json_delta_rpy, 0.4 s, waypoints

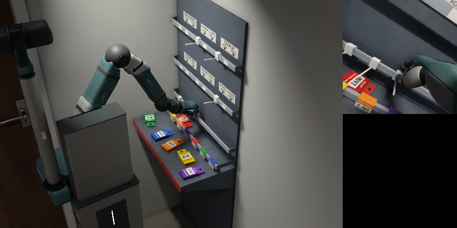R 119 -564 111, 18 -33 -93, -16 -94 30, 0, tips 21 57 117, 21 80 125, 6 43 74. Base. Camera -1301 351 1287, 72 -40 -57, -51 -86 -3

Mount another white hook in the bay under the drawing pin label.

{"arm": {"position": {"x": -2.4, "y": 3.8, "z": 41.5}, "rotation": {"roll": -0.8, "pitch": 0.0, "yaw": 0.0}, "thumb": {"thumb_x": 0.6, "thumb_y": 8.4, "thumb_z": -5.1}, "index": {"index_x": -0.1, "index_y": -7.2, "index_z": -0.7}, "middle": {"middle_x": 0.0, "middle_y": 0.0, "middle_z": -0.1}}}
